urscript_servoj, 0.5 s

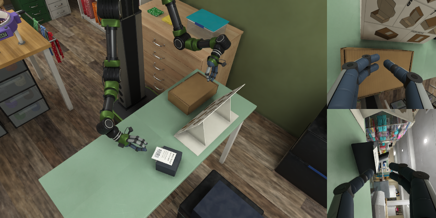R joints 44 26 60 49 -71 -79, 669 -504 95, 91 42 -1, 1 0 100, 32, tips 0 -25 146, 12 24 147, -12 24 147. L joints 2 22 99 62 -98 105, 621 97 182, 23 -34 -91, -4 -94 34, 8, tips 0 13 145, 12 -12 147, -12 -12 147. Torso joints 611. Base. Camera 1198 -904 1204, -45 46 -77, 70 72 2
servoj([0.7732, 0.4536, 1.0437, 0.8467, -1.2460, -1.3797]) # right
rq_move(191) # right
set_thumb([0.000, -0.025, 0.146]) # right
set_index([0.012, 0.024, 0.147]) # right
set_middle([-0.012, 0.024, 0.147]) # right
servoj([0.0412, 0.3864, 1.7214, 1.0788, -1.7144, 1.8408]) # left
rq_move(239) # left
set_thumb([0.000, 0.013, 0.145]) # left
set_index([0.012, -0.012, 0.147]) # left
set_middle([-0.012, -0.012, 0.147]) # left
set_torso([0.611])
set_base([0.000, 0.000, 0.0000])

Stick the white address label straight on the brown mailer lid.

servoj([0.7469, 0.4721, 0.9762, 0.8626, -1.1905, -1.4060]) # right
rq_move(200) # right
set_thumb([0.000, -0.021, 0.145]) # right
set_index([0.012, 0.021, 0.147]) # right
set_middle([-0.012, 0.021, 0.147]) # right
servoj([0.0412, 0.3859, 1.7188, 1.0783, -1.7136, 1.8390]) # left
rq_move(238) # left
set_middle([-0.012, -0.013, 0.147]) # left
